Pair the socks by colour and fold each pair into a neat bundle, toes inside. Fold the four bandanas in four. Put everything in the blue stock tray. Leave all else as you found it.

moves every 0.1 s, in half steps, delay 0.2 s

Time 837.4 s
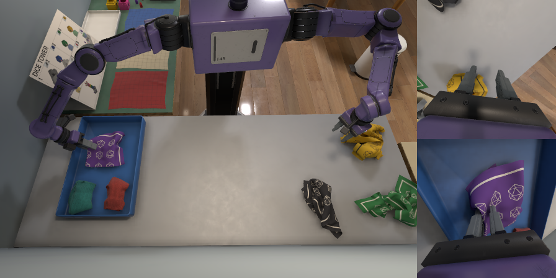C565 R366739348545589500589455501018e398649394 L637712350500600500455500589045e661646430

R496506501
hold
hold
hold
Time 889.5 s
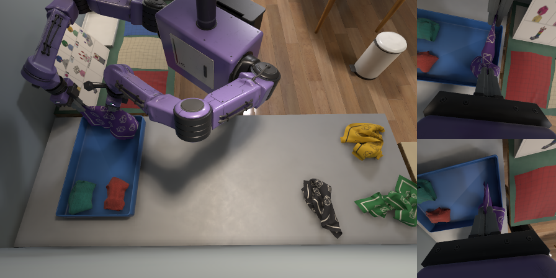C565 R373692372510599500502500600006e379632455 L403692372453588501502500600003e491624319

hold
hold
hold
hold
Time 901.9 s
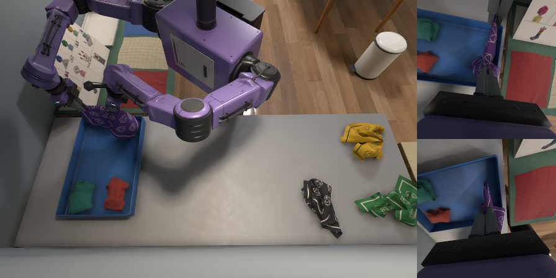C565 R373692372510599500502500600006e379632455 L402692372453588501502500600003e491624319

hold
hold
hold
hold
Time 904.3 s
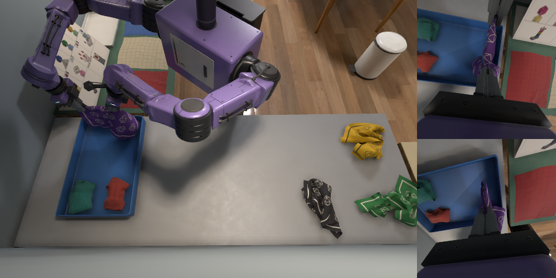C565 R373692372510599500502500600006e379632455 L402692372453588501502500600003e491624319

hold
hold
R501498502 L501498502
R498490508 L498490508
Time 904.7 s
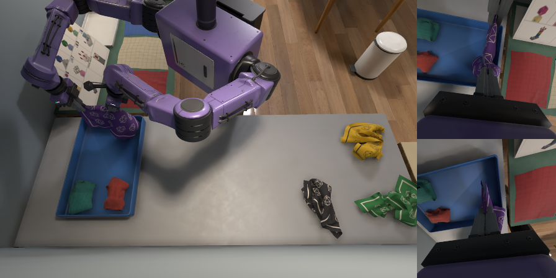C565 R373692372510599500502500600006e379632455 L402692372453588501502500600003e491624319

R495480521501498502500 L496480519499498503500
R492470535 L493470536499498506500
R490464548499496503500 L492464552500496507500
R491466560 L492466562500498510500
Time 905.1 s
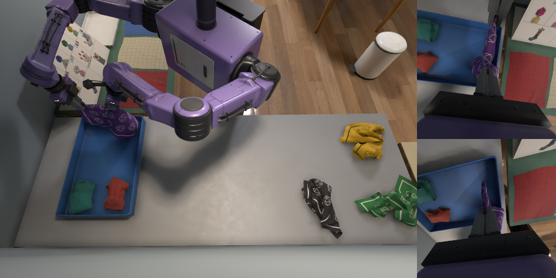C565 R372690374510600500501500600006e379631457 L402690374452588501501500600003e491623321

R489472568 L490472570500498510500
R490486577 L490484577501498512500
R492498583503500501500 L490496585501500512500
R493510588 L491508589501500512500
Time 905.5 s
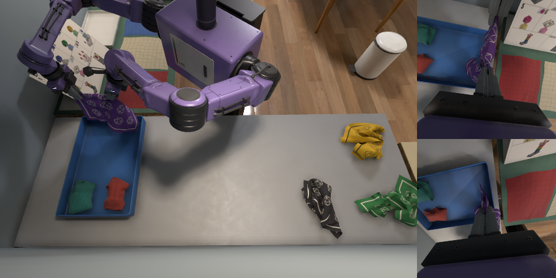C565 R370685385509600499500501600006e381633468 L400685385447585500500500600003e487620326

R493518585 L494518587501500512500
R494528565 L497528566501500509500
R497540538504500499500 L497538538503500505500
R497556507509498499500 L499554506507502500500
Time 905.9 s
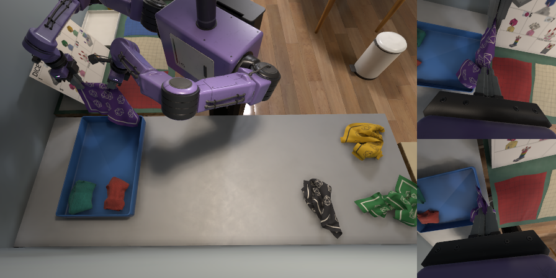C565 R369687398509600499500501600005e385638479 L399687399442582500500500600003e482621335

R500568483513500501500 L500566483510504498500
R499570467513500501500e477492450 L499570464512504496500
R499564457513500501500e474496438 L499564457511504495500
R500554447510500500500e473496426 L500556447510502493500
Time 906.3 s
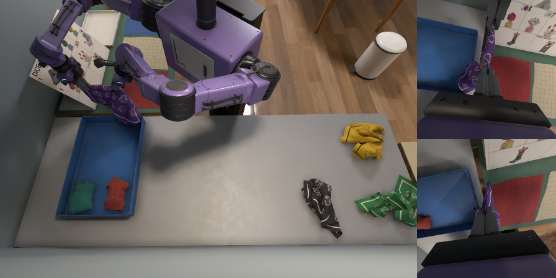C565 R369697398509599506500494600006e384638476 L399697398443582505501495600003e481627333

R499550440508498502500e475492418 L501552441509502492500
R501546431506498501500e478494416 L499548432508502490500
R500546430506500501500e482494410 L500546430508504490500
R499542428506500501500e486502413 L500544430509504489500
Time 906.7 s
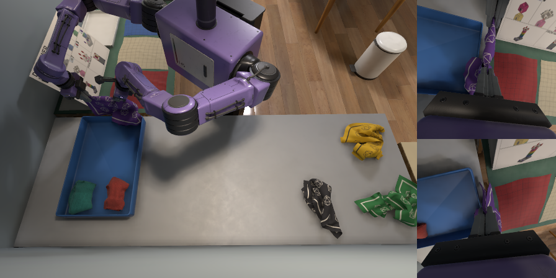C565 R368706389509599512499488599006e379637463 L399706389446584510503490599003e483634326

R498542431e491502416 L501542431510504490500
R498540431e494506421 L498540431510502490500
R499538432501500502500e498508423 L500538430509502492500
R500536430e501514424 L500536430509502492500
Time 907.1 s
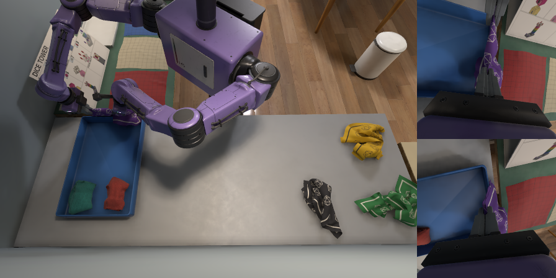C565 R368713378509598515499485599006e377637449 L398713378452586515504485599003e487639319

R500536430 L501538431509502492500
R499536428500500500500 L500538430509504492500
R500536430 L500538430509504492500
R500538430 L500538430508502490500
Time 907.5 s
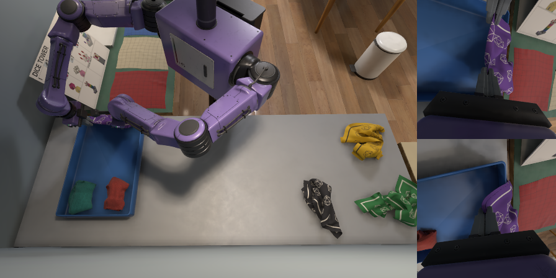C565 R368719366509598516500484599006e378640436 L398719366456588520504480598003e491645315

R500538430 L500538430506502491500
R500538430 L499540432506502491500
R500540430497500502500 L499542432506502491500
R501542431 L499542432503502491500
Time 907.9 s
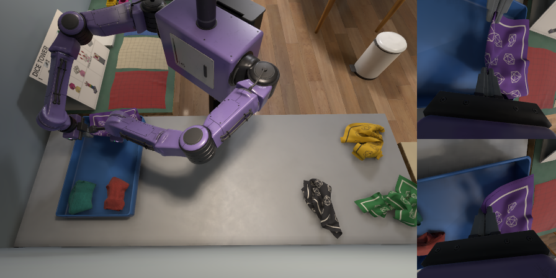C565 R368726355509598516499484599006e381644423 L398725355461589524505476597003e494650313

R499542432496500505500 L501542431503502491500
R499542432 L499542432502502492500
R499542432496500505500 L499542432502500492500
R500540434 L500542437500500493500
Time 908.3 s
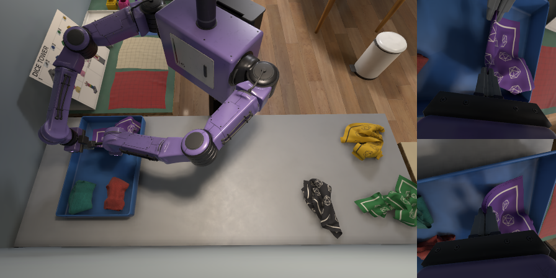C565 R368733344508599515499485599006e386650411 L398732344466590527505473596003e494656313

R498538438496500505500 L499538440500500493500
R498532448495500503500 L502532450
R499526460495500503500 L501524460499500496500
R500516476 L501516477
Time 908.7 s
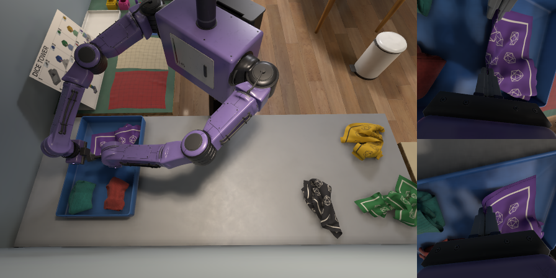C565 R368739334506599514499486599006e396657399 L398739334470591528504472596003e493660315

hold
hold
hold
hold
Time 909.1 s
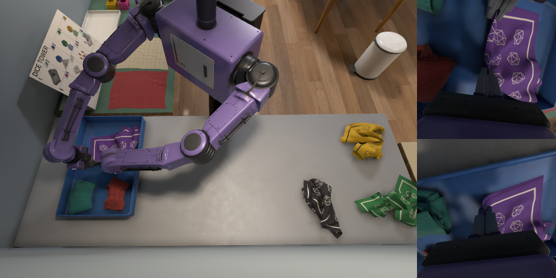C565 R368741330505599512499488599006e400660395 L398741331471592527504473596003e493661316

hold
hold
hold
hold
hold
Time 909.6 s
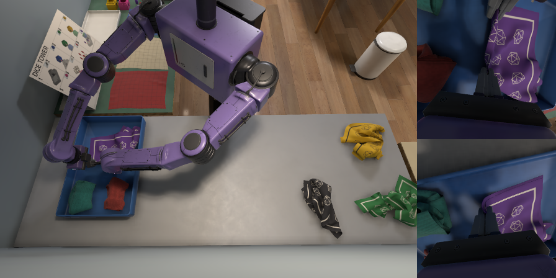C565 R368741330505599512499488599006e400660395 L398741331471592527504473596003e493661316

hold
L502500499
hold
hold
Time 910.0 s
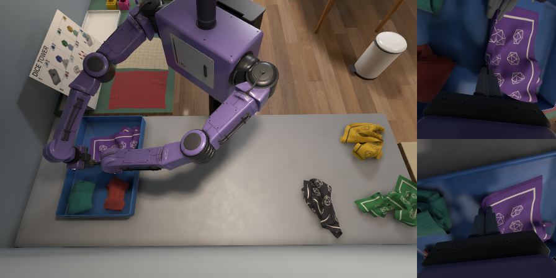C565 R368741331505599512499488599005e400660395 L398741331471592527504473596003e493661316

L500500500
R500500500501502502500
hold
hold
hold
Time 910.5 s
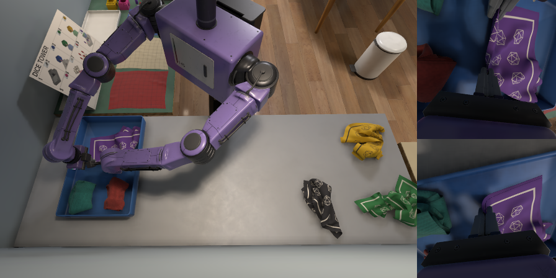C565 R368741331505599512500488599006e400660395 L398741331471592527504473596003e493661316

hold
hold
hold
R499500498495500496500
hold
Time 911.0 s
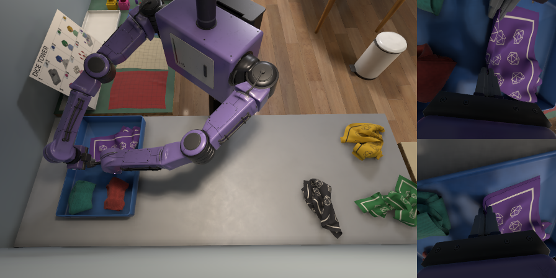C565 R368741331504599514500486599006e401660395 L398741331471592527504473596003e493661316

hold
hold
hold
hold
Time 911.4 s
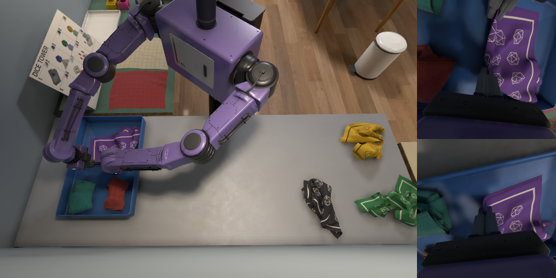C565 R368741330505599512500488599006e400660395 L398741331471592527504473596003e493661316

hold
hold
hold
hold
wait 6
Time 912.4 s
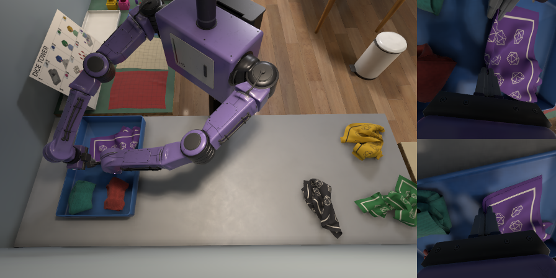C565 R368741331505599512499488599006e400660395 L398741331471592527504473596003e493661316

hold
hold
hold
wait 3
R498498501501500502500
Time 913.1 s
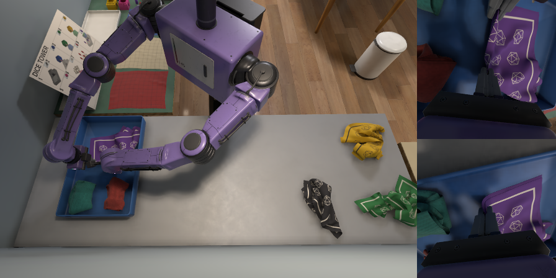C565 R368741330506599512499488599006e400660395 L398741331471592527504473596003e493661316

hold
hold
R500500500
hold
